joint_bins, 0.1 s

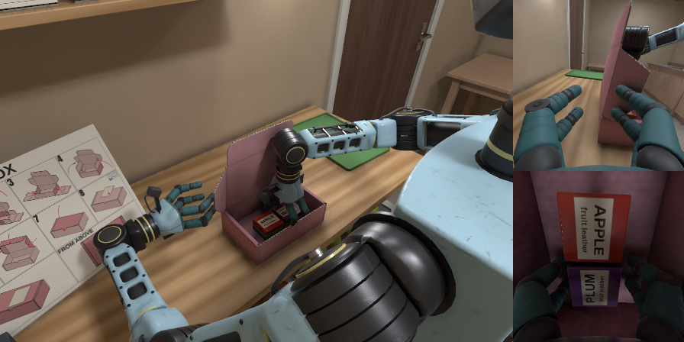R joints 63 22 -80 94 65 -91 68, 442 -37 17, 0 0 -100, 100 1 0, 80, tips 19 -48 131, 19 48 131, -19 48 131, -19 -48 131. L joints 29 30 -19 65 126 -85 3, 525 149 126, 5 -100 1, -99 -5 10, 45, tips 19 31 131, 19 -31 131, -19 -31 131, -19 27 130. Torso joints 753. Base. Camera -8 420 659, 62 -49 -61, -62 -78 1

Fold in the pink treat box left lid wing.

128 128 128 128 128 128 128 184 128 128 128 128 128 128 128 128 128 128 128 128 124 127 128 137 125 134 127 96 128 126 128 128 131 128 128 131 128 128 125 128 128 128 128 128
